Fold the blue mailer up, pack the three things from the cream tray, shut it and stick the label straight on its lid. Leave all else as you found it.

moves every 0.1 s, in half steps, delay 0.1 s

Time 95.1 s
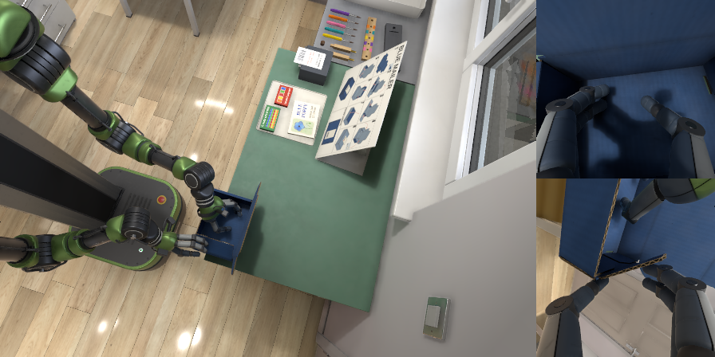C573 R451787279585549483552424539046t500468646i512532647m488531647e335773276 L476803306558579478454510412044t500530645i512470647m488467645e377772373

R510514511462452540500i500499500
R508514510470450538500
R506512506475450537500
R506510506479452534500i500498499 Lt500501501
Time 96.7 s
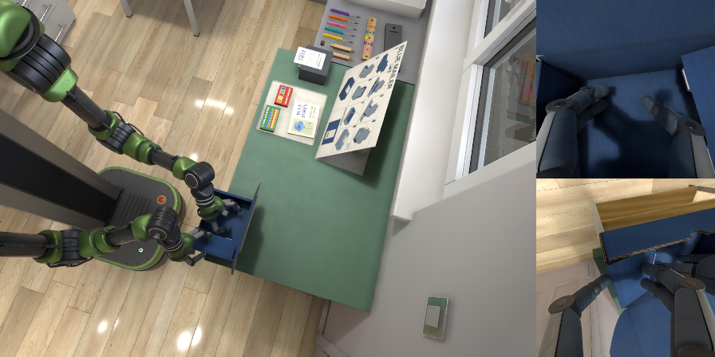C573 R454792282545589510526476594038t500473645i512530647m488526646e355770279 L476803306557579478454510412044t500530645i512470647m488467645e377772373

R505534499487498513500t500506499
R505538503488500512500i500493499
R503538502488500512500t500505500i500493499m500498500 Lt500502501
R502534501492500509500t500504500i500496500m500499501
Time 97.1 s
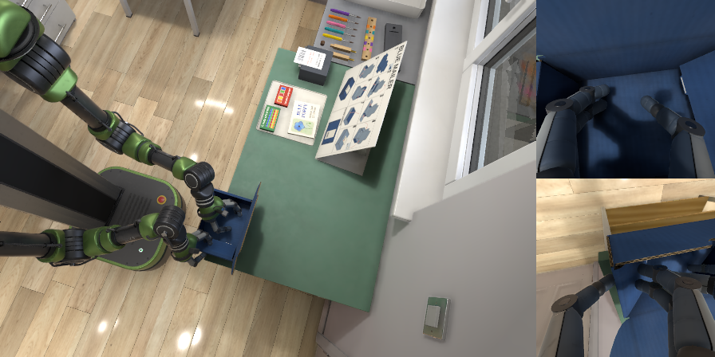C573 R454797281539592504526484595026t500478644i512523645m488520644e357770280 L476803306558579478454510412044t500530645i512470647m488467645e377772373

R501530498495500509500t500506499m500498500
R501522498t500509498i500495500m500496500
R500516496t500510497i500493499m500494499
R499510495t500510497i500492499m500493499
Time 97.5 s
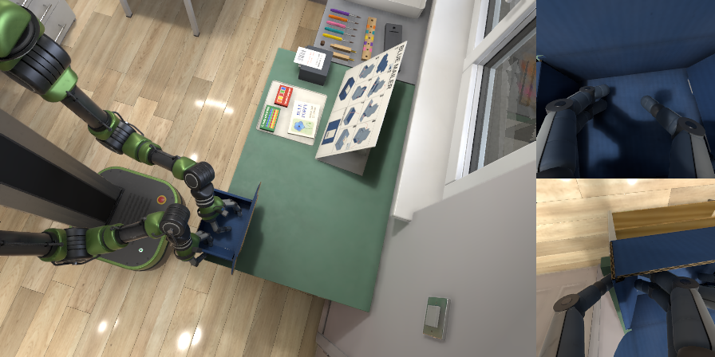C573 R454800280535594502527488596022t500481644i512521645m488518645e358769280 L476803306558579478454510412044t500530645i512470647m488467645e377772373

R499508495t500510497i500492498m500492498
R497508493t500510497i500491498m500491497
R496506491503500499500t500511496i500489497m500489496
R496506491i500488497 Lt500501501
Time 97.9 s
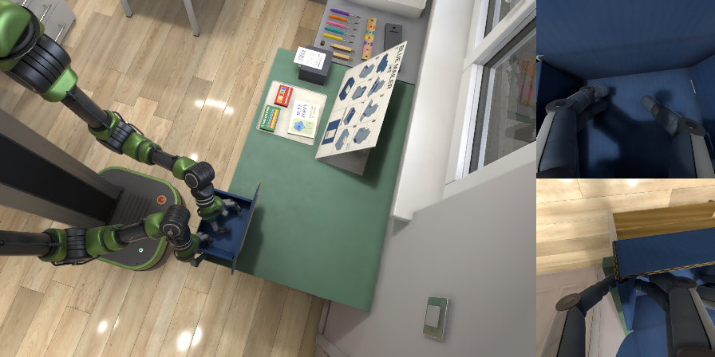C573 R454800280535594502527488596018t500484643i512520646m488518645e358769280 L476803306558579478454510412044t500530645i512470647m488468645e377772373

R496504488t500511496i500487496m500487495 Lt500500501i500501499m500502501
R496502488 Lt500499500
R496500488t500511496i500485495m500485495 Li500501500m500502501
R496498488500502500500t500511496i500484495m500484494
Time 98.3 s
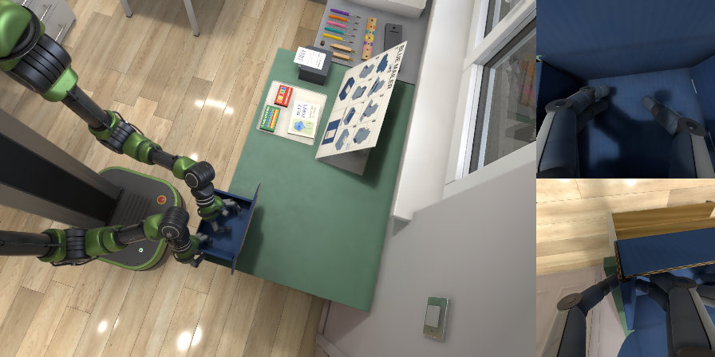C573 R453800279535593503526487596017t500486643i512521646m488518645e357770279 L476803306557579478453509412044t500531645i512471646m488468645e377772373

R496496488t500511496m500483494 Lt500497500i500501500m500503501
Rt500512495i500482494m500482493 Lt500495500i500503500m500504501
Ri500481493m500481492
Rt500512494i500480492m500479491
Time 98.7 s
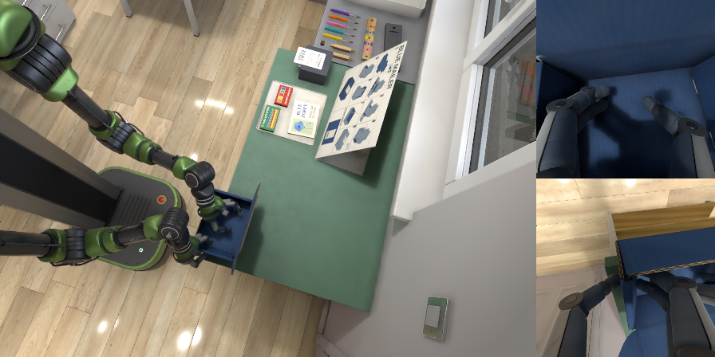C573 R453800279535594504526486596016t500487643i512521646m488519646e357770279 L476803306557579478454509412044t500531644i512472646m488468645e377772373

Rt500513494i500479492 Lt500496500
Rm500478491 Lt500497500i500499500m500503501
Rt500514493i500478491m500477490 Lt500498500i500498500
Ri500477491 Lt500499500i500497500m500502501
hold
Rm500476489 Lt500499501
Lt500496500i500502500m500504501
Lt500494500i500503500m500505501
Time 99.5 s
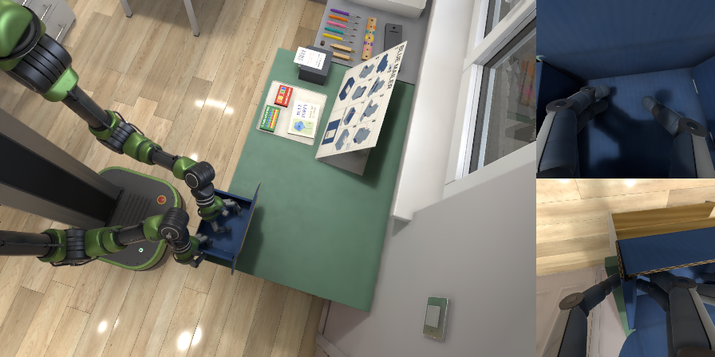C573 R453800279535594504526486596016t500487643i512521646m488519646e357770279 L476803306557579478454510412044t500531644i512471646m488468645e377772373

hold
Rt500514494
Lt500497500m500504501
Lt500498500i500498500m500503501
Rt500513494 Lt500499500
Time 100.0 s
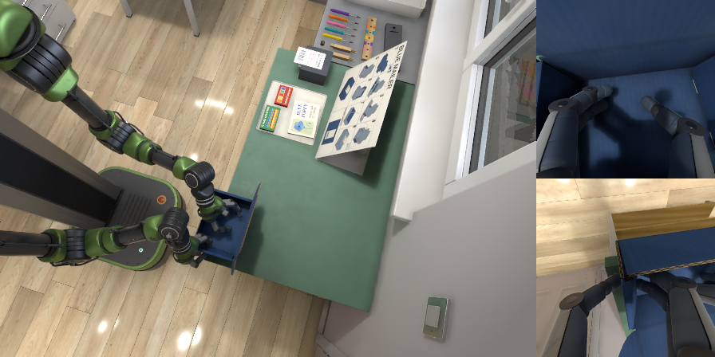C573 R453800279535594504526486596016t500487643i512521646m488519646e357770279 L476803306557579478454510412042t500530644i512474646m488468645e377772373

Lt500500501i500497500m500502501
Rt500510496i500482494m500481492
R496498491t500503499i500494499m500493498 Lt500501501i500498500
R496500491t500498501i500497499m500498500
R497502493t500509497i500488496m500490497
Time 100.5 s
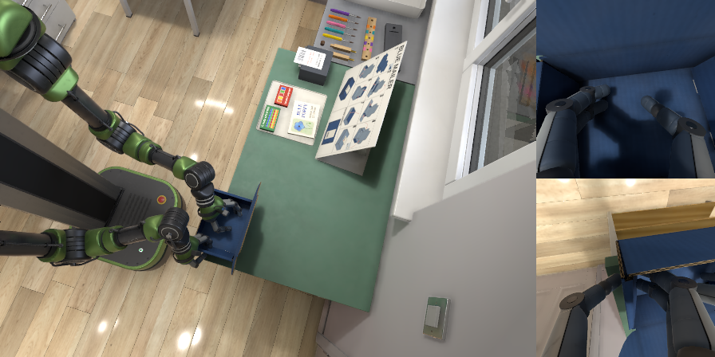C573 R453799278535594503526487595018t500487643i512523647m488521647e357770279 L476803306557579478454510412044t500530644i512470646m488468645e377772373

R499504495t500517491i500479492m500480492 Lt500500501
R500506496t500520489i500476491m500477491 Li500501500
Ri500476491m500477491 Lt500499500m500503501
R499502495t500518491
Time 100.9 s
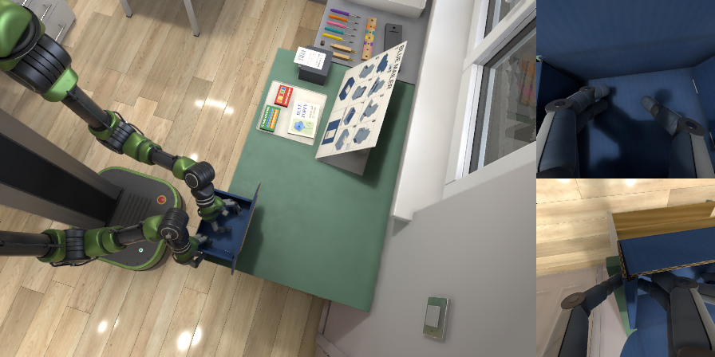C573 R453800278535593503527486595015t500490642i512523647m488521646e357770279 L476803306557579478454510412043t500529644i512471646m488468645e377772373

R498500492 Lt500500501m500502501
R498498492 Lt500501501
R496496491
Li500499500
hold
R498496492
Lt500500501
Li500501500m500502502
Lt500499500m500503501
hold
Lm500502501
Lt500499501
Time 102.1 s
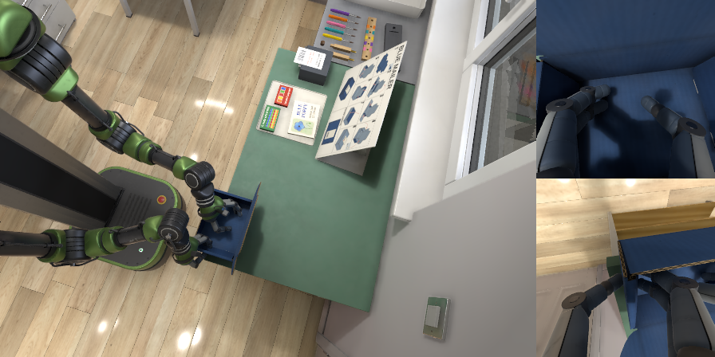C573 R453799278535594504526486595015t500490642i512523647m488521646e357770279 L476803306558579478454510412043t500530644i512471646m488468645e377772373

Lm500503502
Lt500498501i500501500
Lm500503501
Rt500513494i500481494m500482494 Lt500500501i500499500m500502501
R498498492t500504498i500493498m500494498 Li500499500
Rt500497502i500496499m500497499
R499502495t500507497i500487496m500488496 Lt500501500i500499500m500501501
R499504497t500516492i500478492m500479492
R500506500t500520489i500475491m500476491
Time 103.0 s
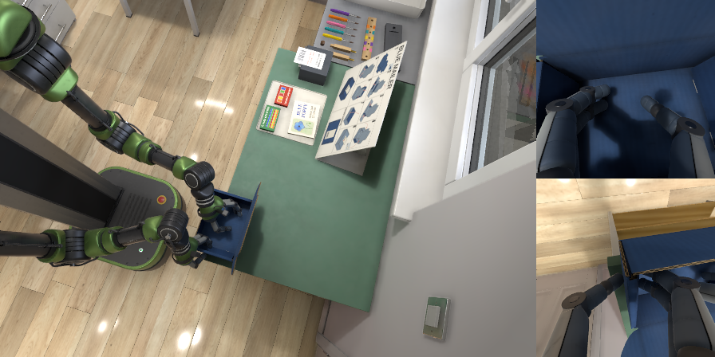C573 R453799278535594503527487595016t500491643i512525647m488523647e357770279 L476803306558579478454510412043t500530644i512471646m488468645e377772373

Rt500518490 Lt500501501
R499502497 Lt500499501i500501500m500503501
R499500495 Lt500498501i500502500m500504501
R499498495
R498498492 Lt500499500i500501500m500504501
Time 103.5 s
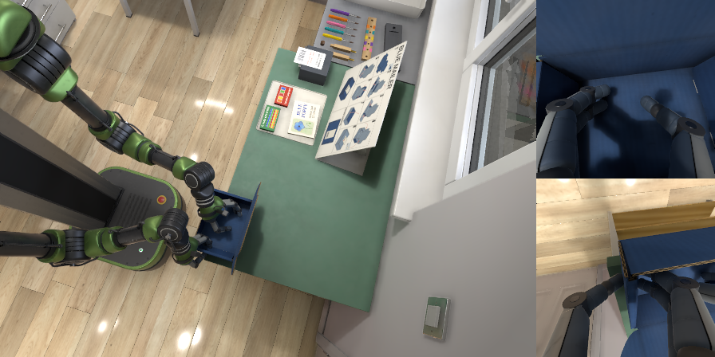C573 R453799278535593503527486595015t500491642i512524647m488522646e357770279 L476803306558579478454510412042t500529644i512472646m488468645e377772373

Lt500500501m500503501
R498496492 Li500499500
Lt500501501m500502501
Li500498500
hold
hold
Lt500501501
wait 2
R499498495t500509496i500488497m500488497 Li500501500
R499500495t500497502i500496499m500497499
R499502497t500506498i500488497m500489497
R501504498t500516492i500479493m500480493
R500506500t500520488i500476491m500477491
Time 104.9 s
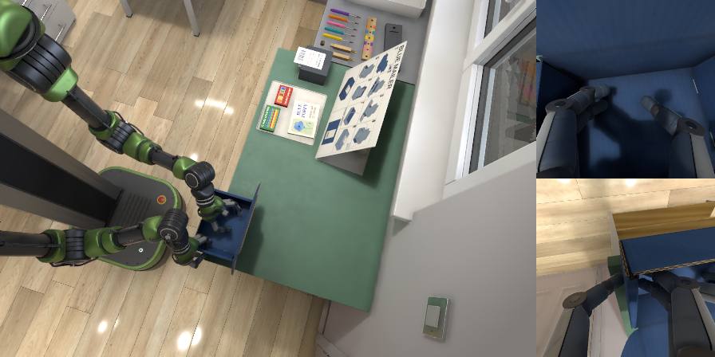C573 R453799278535594503527487595016t500491643i512525647m488523647e357770279 L476803306557579478454509412043t500530645i512471646m488468645e377772373

Rt500519489i500476491m500477491 Li500499500
R499504497
R500500496m500478492
R499498495 Lm500501501
hold
R499498495 Lm500502501
hold
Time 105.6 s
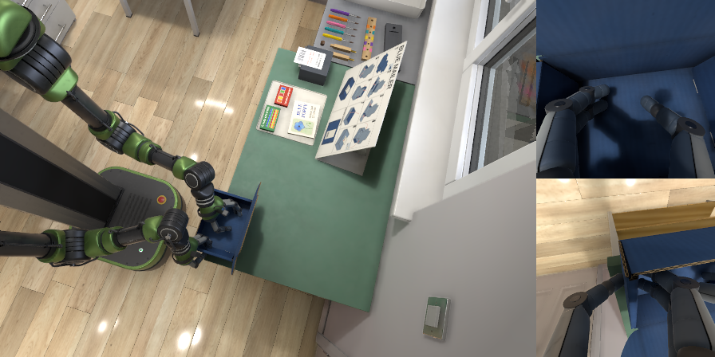C573 R453799278535594503527486595014t500492642i512524647m488522646e357770279 L476803306557579478454509412043t500530645i512470646m488468645e377772373

R499496495
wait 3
R499498495
hold
hold
Rt500510496i500488497m500488497
R499500495t500497502i500496499m500497499
R499502497t500507498i500488497m500489497
R500506500t500516491i500479493m500480493
Rt500520488i500476491m500477491
Rt500520488i500476491m500477491
R501504498t500519489
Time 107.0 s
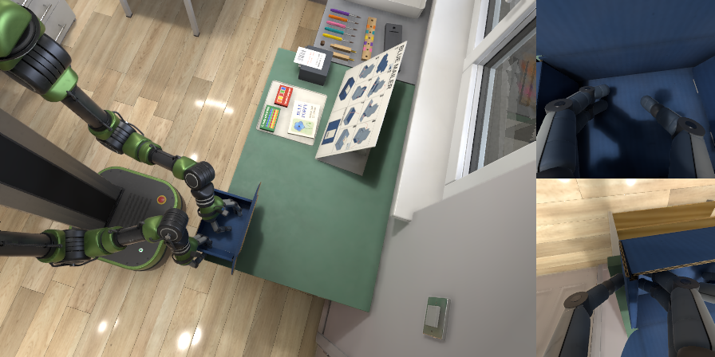C573 R453799278535593503527487595014t500492642i512524647m488522646e356770279 L476803306557579478454509412043t500529645i512470646m488468645e377772373

R499502497m500478492
R499500495
R499498495
hold
R499496495
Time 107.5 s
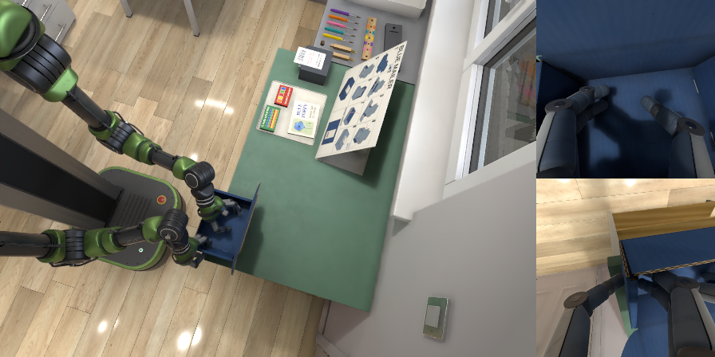C573 R453799278535593503527486595014t500492642i512524647m488522646e356770279 L476803306557579478454509412043t500529645i512470646m488468645e377772373

hold
hold
hold
hold
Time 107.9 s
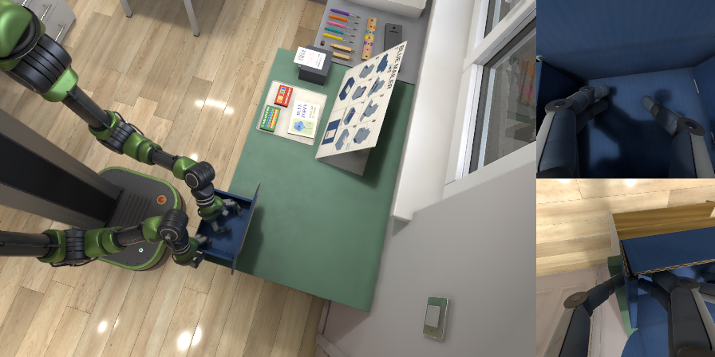C573 R453799278535594503527487595014t500492642i512524647m488522646e357770279 L476803306557579478454509412043t500530645i512470646m488468645e377772373

hold
R500498496t500510495i500488497m500488497
R499500497t500497501i500496499m500497499
R501502498t500507497i500488497m500489497
R500504500t500516491i500480493m500481493
R500506500t500521489i500477492m500478492
R500506500t500520489
R501504498
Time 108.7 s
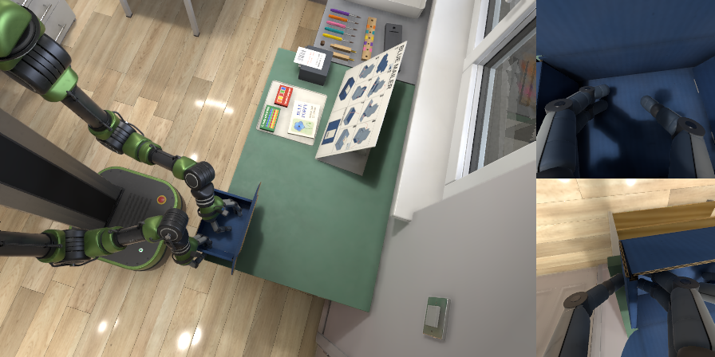C573 R453799278536593503527487595014t500492642i512524647m488522646e356770279 L476803306557579478454509412043t500529645i512470646m488468645e377772373

R499502497
R500500496
R499498495
hold
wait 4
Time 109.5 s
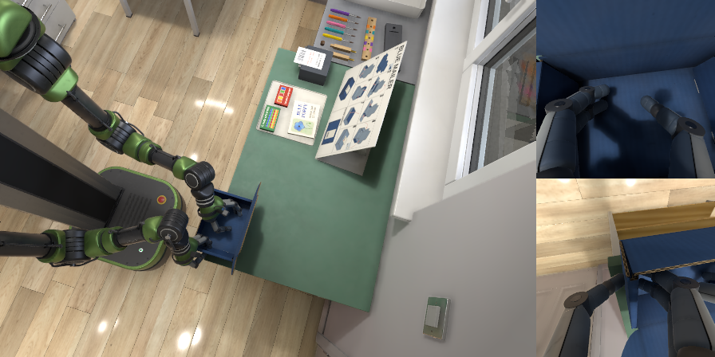C573 R453799278535594503527487595013t500493642i512524647m488522646e356770279 L476803306557579478454509412043t500529645i512470646m488468645e377772373

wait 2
Rt500510495i500488497m500489497
R499500497t500497502i500496499m500497500
R501502498t500507498i500488497m500489497
R502504501t500516491i500480493m500481493
R502506501t500521488i500477492m500478492
Ri500477492m500478492
R501504498
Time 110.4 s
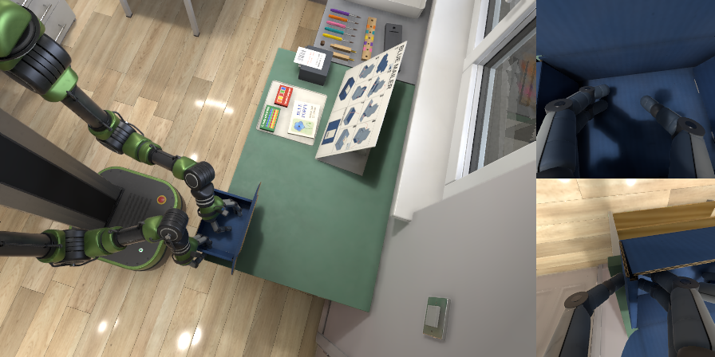C573 R453799278535593503527487595013t500493643i512524647m488522646e357770279 L476803306558579478454510412043t500529645i512470646m488468645e377772373

R499502497
R500500496
R499498495
hold
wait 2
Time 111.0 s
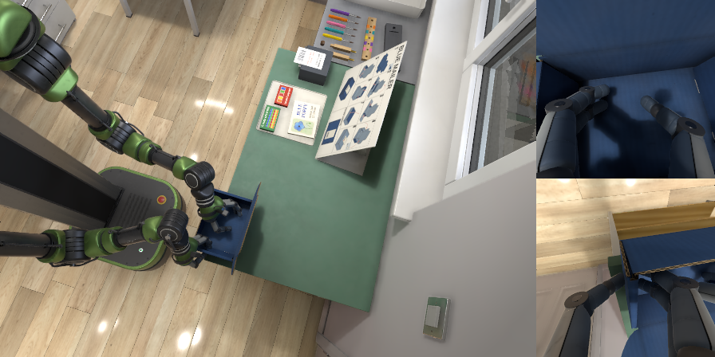C573 R453799278535594503527486595013t500493643i512524647m488522646e356770279 L476803306557579478454509412043t500529645i512470646m488468645e377772373

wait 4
Rt500510495i500488497m500489497
R499502497t500498501i500496499m500497499
R501506498t500507497i500488497m500489497
R502510501t500517491i500480493m500481493
R502514501t500521488i500477492m500478492
R501516503
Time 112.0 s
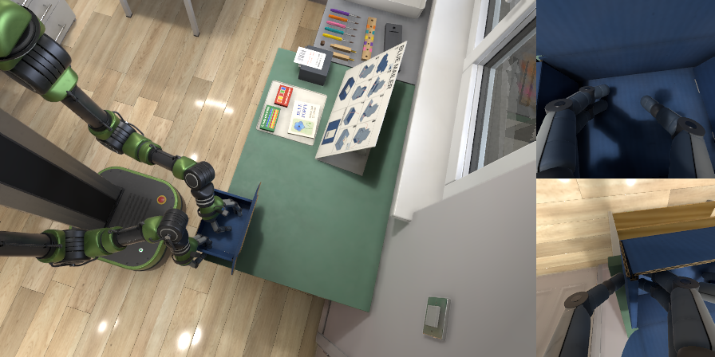C573 R453799278535593503527487595013t500492643i512524646m488522646e356770279 L476803306557579478454509412043t500529645i512470646m488468645e377772373

R502514501500500500500
R502514501503500499500
R501512498505500499500
R499510497508500498500
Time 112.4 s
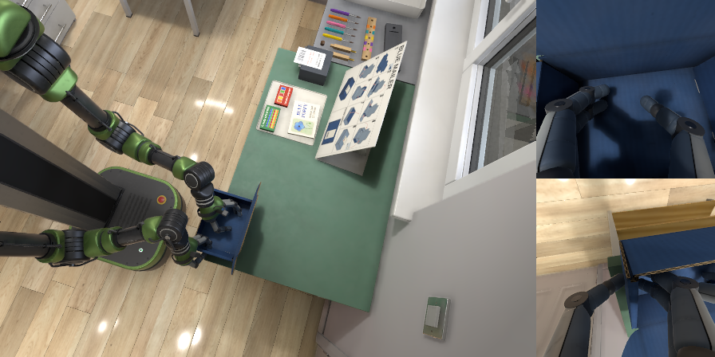C573 R453800278536593504527486595013t500493642i512523646m488522646e356770279 L476803306558579478454510412043t500529645i512470646m488468645e377772373

R500508496511500497500
R499506495514500497500
R499504495514500497500 Lm500502501
R499502495511500497500
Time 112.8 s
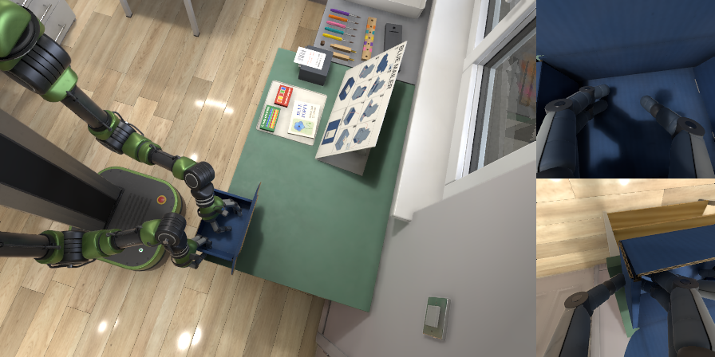C573 R453800277538592509526480594012t500493642i512523646m488522646e355770278 L476803306558579478454510412043t500529645i512470646m488468645e377772373

R499502495
Rt500518490i500478492m500478492
R499502497503502499500
hold
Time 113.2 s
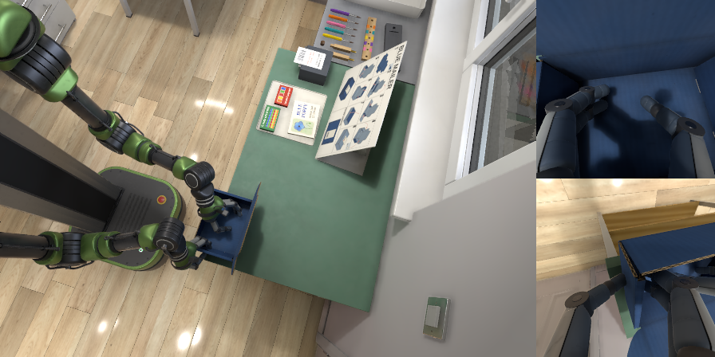C573 R453800277539591513525475594012t500494642i512523647m488523646e354771277 L476803306557579478454509412043t500529645i512470646m488468645e377772373

hold
hold
Rt500513493i500483494m500482494
Rt500504498i500494499m500494499
R500504500496500502500t500499500i500501500m500501500
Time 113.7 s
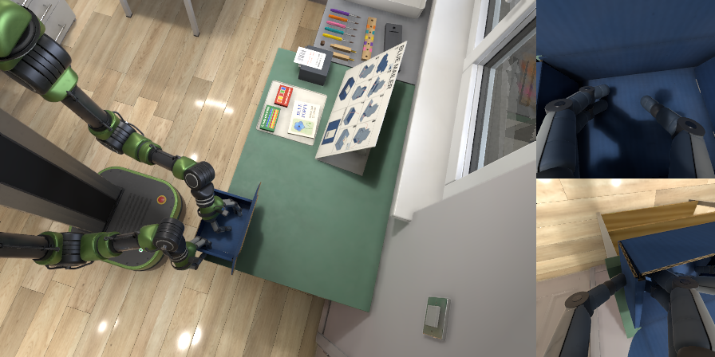C573 R452800277539591514526475593012t500494642i512524647m488523647e354771277 L476803306557579478454509412043t500529645i512470646m488468645e377772373

R502506504493500503500t500498500i500502500m500502500
R504510509488500504500t500497500i500503499m500502499
R506512513485502505500t500496500m500502499
R507512516482502506500i500502500m500502500
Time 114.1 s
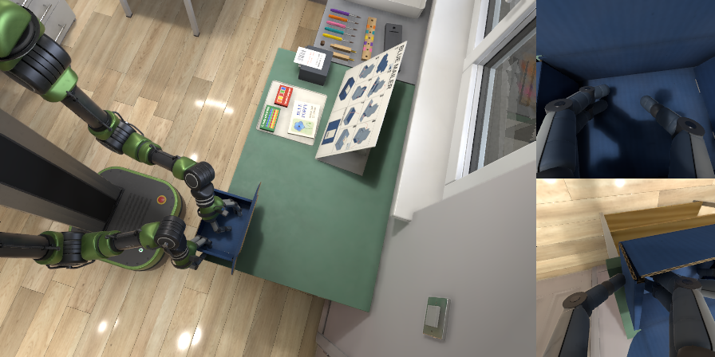C573 R452801278537592510526479594018t500491642i512527647m488526646e354770277 L476803306558579478454510412043t500529645i512470646m488468645e377772373

R507512516482502506500t500496502i500496499m500497499
R506510513485500505500t500508498i500488498m500488498
R504508509491500504500t500519492i500480495m500480495
R503506507t500524488i500482495m500481494 Lt500502501
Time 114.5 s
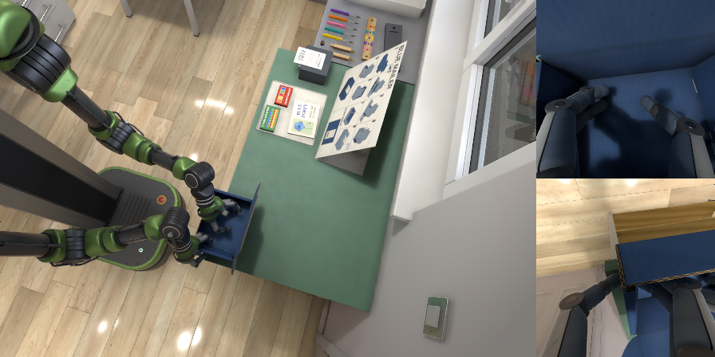C573 R453802279535594501527489595018t500487643i512523646m488521645e357770279 L476803306558579478454510412043t500529645i512470646m488467645e377772373

Rt500524487
Rt500524487m500486495
hold
R502504504t500523488
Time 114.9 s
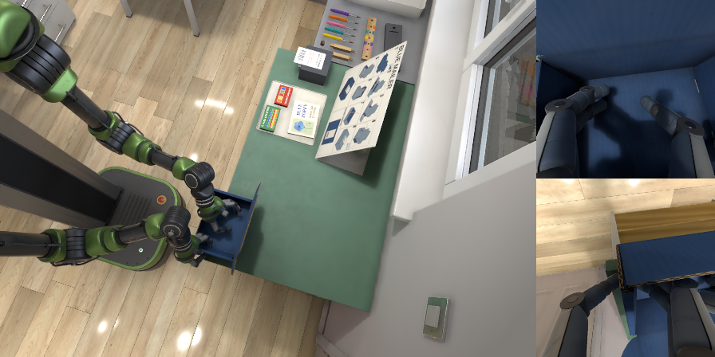C573 R453802279534594501528489596015t500488643i512521645m488520645e357770280 L476803306558579478454510412043t500529645i512470646m488467645e377772373

R500504500 Lt500503501
R500504496
R500502493
R498502492
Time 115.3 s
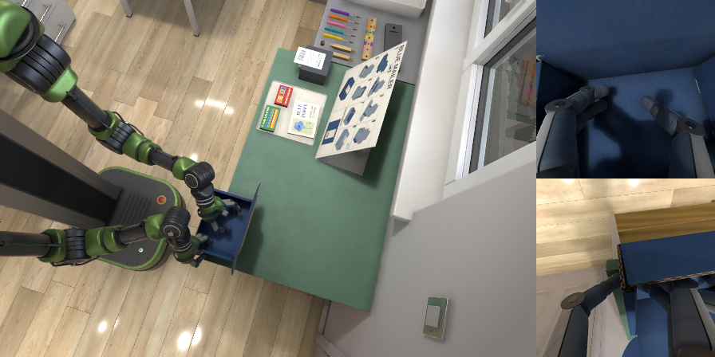C573 R453802279534594501527489596015t500489643i512522645m488520645e357770279 L476803306558579478454510412043t500529645i512470646m488468645e377772373

Lt500502501
R499500495m500484495
Lt500500501i500501500
Lm500502501
hold
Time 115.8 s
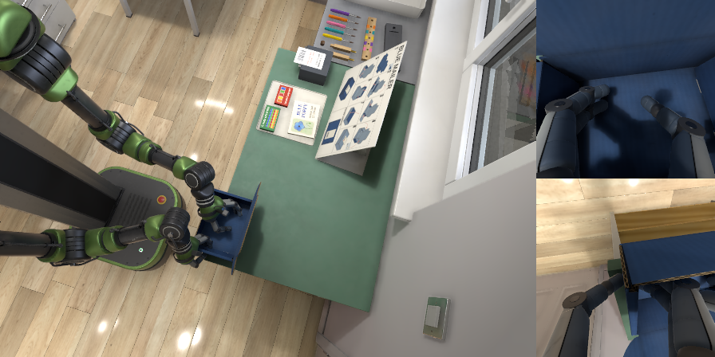C573 R453802278534594501527489596014t500491642i512523646m488522645e357770279 L476803306557579478454509412043t500530645i512470646m488468645e377772373

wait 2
R500498496503500499500 Lt500501500i500499500m500501501
R499496495505500499500
R498492492508500498500
R498488492509502496500i500483495m500482494 Lt500500501i500501500m500502502
R498486492512502496500 Lt500497500i500503499m500504501
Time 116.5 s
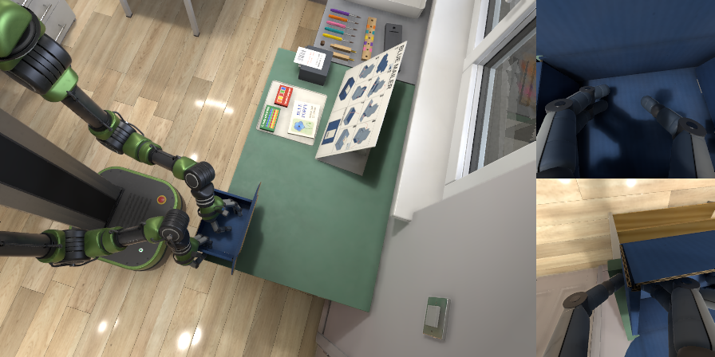C573 R453802278535594504527486595014t500492642i512524646m488522646e356770279 L476803306557579478454510412044t500530644i512470646m488468645e377772373

R498482492512502496500 Lt500496500i500504499m500505501
R498480492512500496500t500519489i500482494m500479493
R498480492510500495500 Lt500497500i500501500
Rt500518489i500482494m500479492 Lt500498501i500499501m500505501
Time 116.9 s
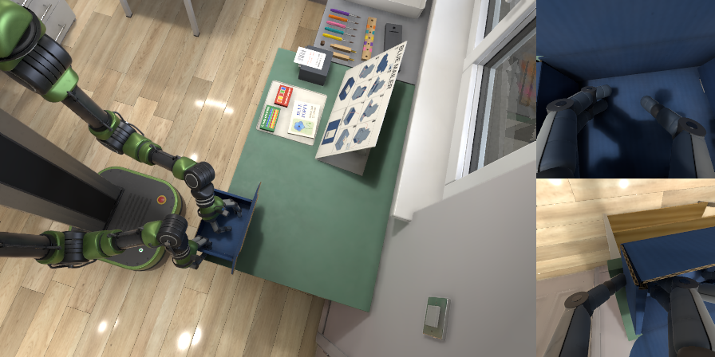C573 R452801277536593510527479594009t500495641i512521646m488521646e355770277 L476803306557579478454509412041t500529644i512473645m488468645e377772373

R499484495505502496500t500518489m500479492 Lt500499501m500504501
R499486497504502498500t500517490m500480492 Lt500500501i500498500
Lt500501501i500498500m500503501
hold
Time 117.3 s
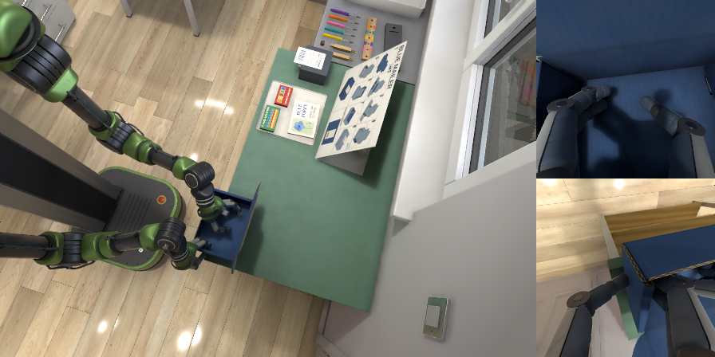C573 R452801277537592512527477594003t500498640i512517645m488518646e354770277 L476802306557579478454509412042t500529644i512472646m488467645e377772373

R501486498t500517490i500486495 Lt500502501m500502501
Rm500479491 Lt500501501m500503501
hold
Lt500500501i500501500
Rt500515492i500488496m500482493 Lm500504501
R501488498498500499500t500510495i500492498m500487495
R502490501496500500500t500507497i500495499m500489496
R502494504491500499500t500505498i500497499m500491497 L498528503t500501501i500499500m500503501
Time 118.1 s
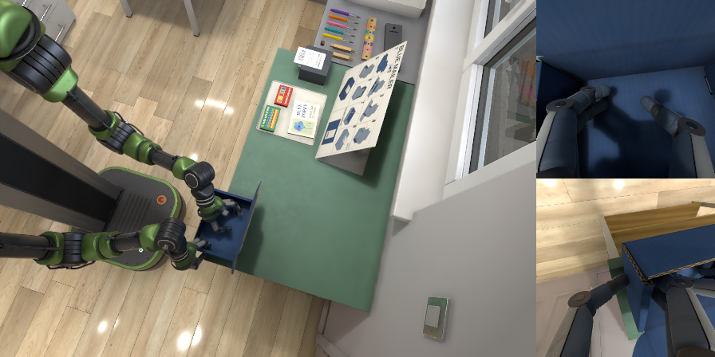C573 R452801277536592512527477594004t500497642i512518647m488519647e355770277 L476803306557579478454509412043t500529644i512472646m488468645e377772373

R504498509486500501500t500504498i500498499m500492497 L498524503t500503501i500497500m500501501
R504500509486500501500t500504498i500499499m500493497 L498512503t500505501i500496500m500499501
R504504509487500502500t500506498m500493498 L496494502t500498501i500504500m500502501
R502504508492500502500t500506498m500494498 L496470502t500497501i500504500m500503501
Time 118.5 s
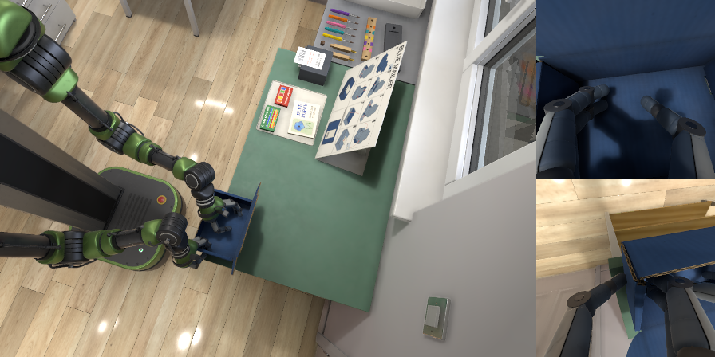C573 R453801277536593506527484595006t500494643i512517646m488517646e355770278 L476803306557579479454510412044t500530644i512469646m488468645e377772373

Ri500501500m500495498 L496442500501502503500m500503501
Rt500504498m500495498 L496418495497504501500t500496501i500504501m500504501
R498502503 L494412487493508503500t500496501i500504501m500504501
L492420471483520508500t500496500i500504500m500504500
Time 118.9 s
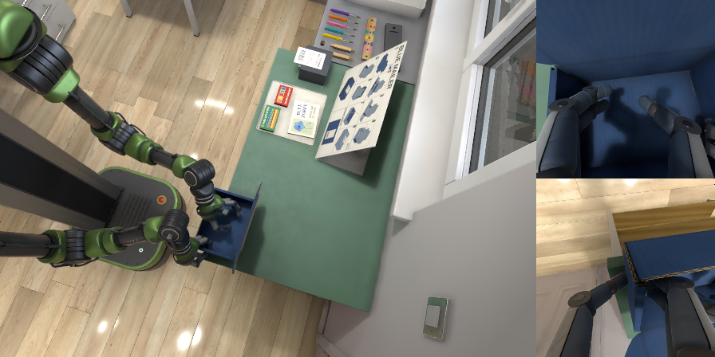C573 R453801278535593503527487595006t500496643i512519646m488518646e356770279 L476795306556580478453509412036t500526645i512474647m488471646e379772372

L489434453473530514500t500495500i500505500m500505500
L484448434462542519500t500494500i500506500m500505500
L481458423458548523500m500505500
L480464418455550524500t500495500i500505500m500505500
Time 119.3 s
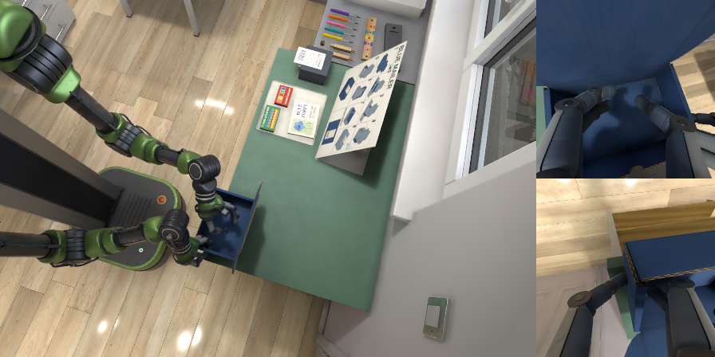C573 R453801278535593503527487595006t500496643i512519646m488518646e356770279 L474785298545580459439493421025t500520646i512480647m488477647e385770370

L478472417459546522500t500494500i500506500m500505500
L477482418469536516500t500494500i500506500m500505500
L476492420479524511500t500494500i500506500m500505500
L477498430t500494500i500506500m500505500
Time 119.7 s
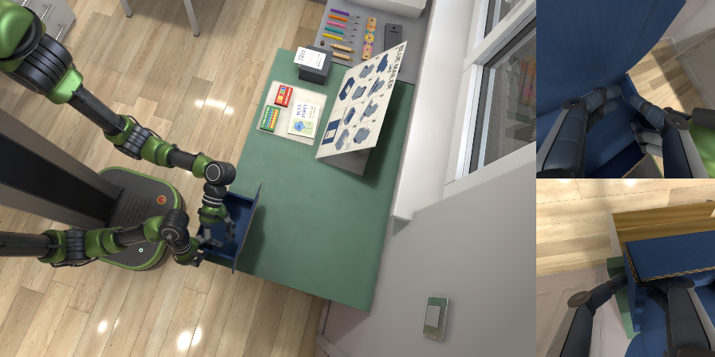C573 R453801278535593503527487595006t500496643i512519646m488518646e356770279 L470781284524572435425471441012t500513646i512486647m488482647e394767366

L480502441493506503500t500494500i500506500m500505500
L486504461t500494500i500506500m500505500
L491504476i500506500m500505500
Lm500505500
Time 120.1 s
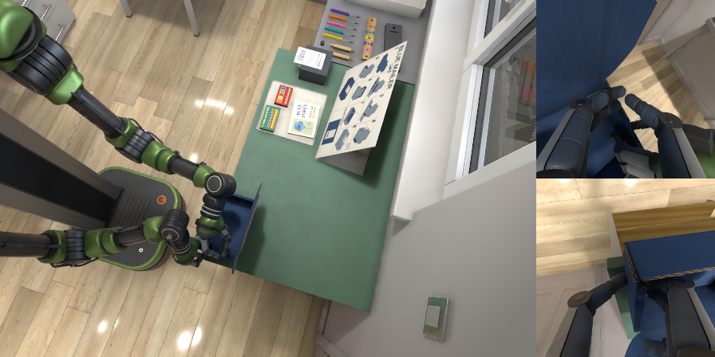C573 R453801278535593503527486595006t500496643i512519646m488518646e356770279 L467781275519570432423468445000t500506646i512493647m488488647e396766363

Lm500505500
Lm500505500
Lt500499499i500502499m500501500
Lt500497498i500503498m500501499
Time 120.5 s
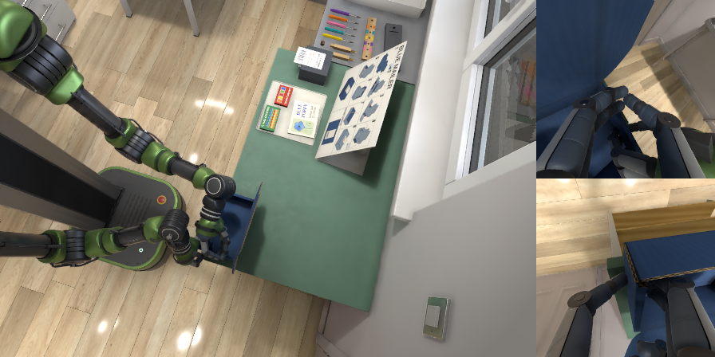C573 R453801278535593503527486595006t500496643i512519646m488518646e356770279 L467781274519570432423467445000t500505645i512496647m488493646e396766363

Lt500495498i500504498m500502499
Lt500494497i500505497m500504498
Lt500497499i500503499m500501499
L496496502t500498499
L495496501
L495496501
Lm500501500
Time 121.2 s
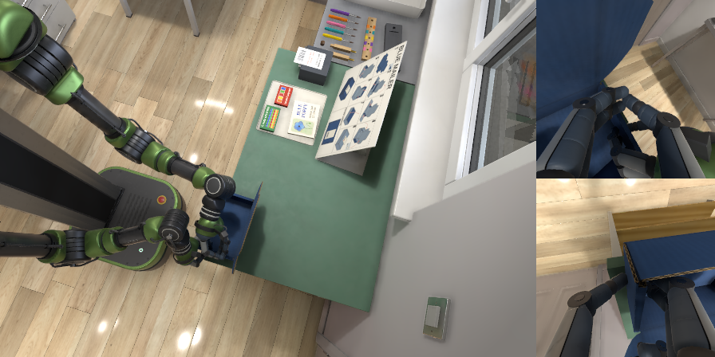C573 R453801278535593503527486595006t500496643i512519646m488518646e356770279 L467781274519570432423467445000t500504645i512496647m488493646e395766363

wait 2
L499500502
L501504503
L501510505
L503516507500502500500
L503522507
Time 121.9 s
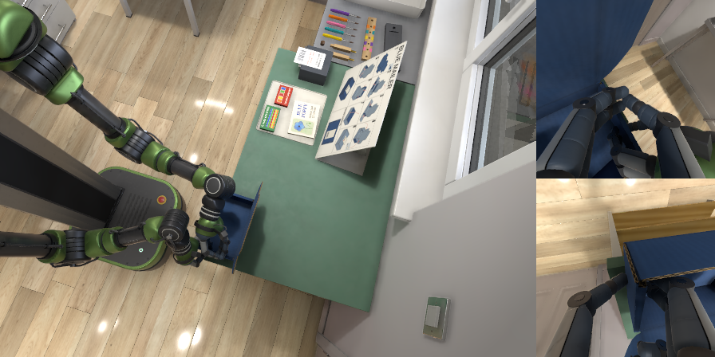C573 R453801278535593503527486595006t500496643i512519646m488518646e356770279 L467782275519570432423468445000t500504645i512496647m488493646e395766363

L501528505
L501532503
L499534502
L499534502
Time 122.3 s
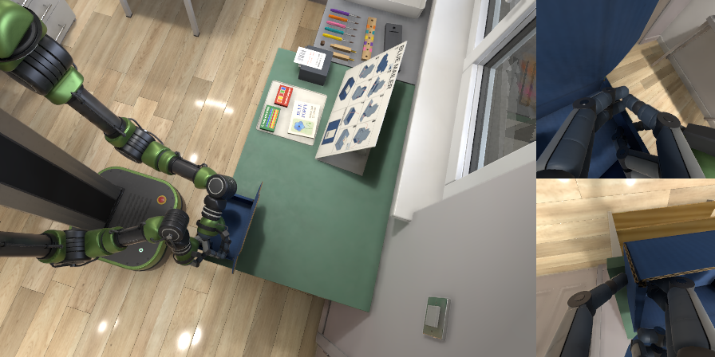C573 R453801278535593503527486595006t500496643i512519646m488518646e356770279 L467785275519570431423467446000t500504645i512496647m488493646e395766363

L497540501
L494542499
L491540499
hold
